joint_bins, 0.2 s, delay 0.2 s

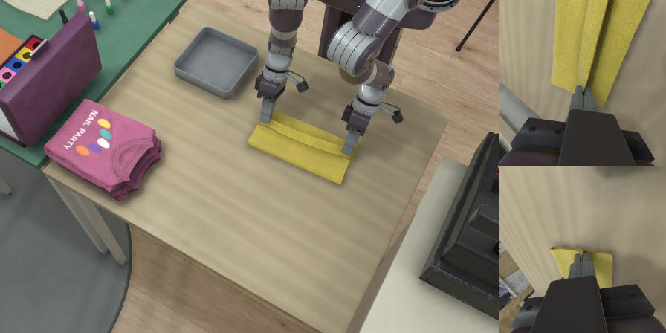R joints -28 60 61 83 11 -53 104, 327 -89 25, 49 8 -87, -87 -6 -49, 4. L joints -15 81 29 111 9 -71 -75, 307 156 29, 50 1 -87, -87 -8 -49, 6. Torso joints 890. Base. Camera 1090 299 1300, -42 -24 -88, -50 87 0

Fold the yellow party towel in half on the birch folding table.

130 126 127 129 127 130 127 91 130 125 127 130 127 130 126 90 128 128 128 128
